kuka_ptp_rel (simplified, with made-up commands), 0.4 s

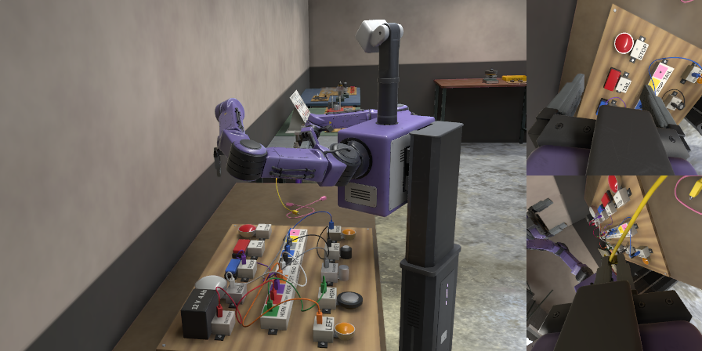R joints 92 59 84 92 2 -90 40, 480 -143 243, -30 85 -44, -5 -47 -88, 12. L joints 122 70 76 114 -38 -107 30, 464 267 283, 14 -16 -98, -75 -66 0, 94. Torso joints 743. Base. Camera -661 1408 749, 63 -72 -29, -76 -65 -4

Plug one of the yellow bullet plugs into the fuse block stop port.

R: PTP_REL {A1 2.05, A2 5.68, A3 5.91, A4 8.32, A5 -8.62, A6 11.17, A7 -19.33}
R: GRIP(0.0)
